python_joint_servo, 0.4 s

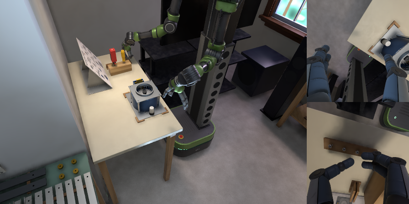R joints 33 4 70 -33 -45 -125, 422 -495 841, 0 0 -100, -34 94 0, 14, tips 0 -16 129, 12 15 130, -12 15 130. L joints 33 -6 114 42 -105 100, 402 341 1040, 0 0 -100, 50 -86 1, 126, tips 0 75 146, 12 -74 146, -12 -74 147. Torso joints 823. Base. Camera 857 1047 1867, -29 -64 -71, -91 41 1
right.servo_j([0.582, 0.062, 1.226, -0.572, -0.785, -2.189])
right.gripper.move(0.014)
right.move_thumb(0.000, -0.016, 0.129)
right.move_index(0.012, 0.015, 0.130)
right.move_middle(-0.012, 0.015, 0.130)
left.servo_j([0.572, -0.100, 1.990, 0.735, -1.839, 1.748])
left.gripper.move(0.126)
left.move_thumb(0.000, 0.075, 0.146)
left.move_index(0.012, -0.074, 0.146)
left.move_middle(-0.012, -0.074, 0.147)
torso.move(0.823)
base.move(0.000, 0.000, 0.000)

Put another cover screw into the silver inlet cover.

right.servo_j([0.596, 0.105, 1.126, -0.542, -0.747, -2.206])
right.gripper.move(0.015)
right.move_index(0.012, 0.016, 0.130)
right.move_middle(-0.012, 0.014, 0.130)
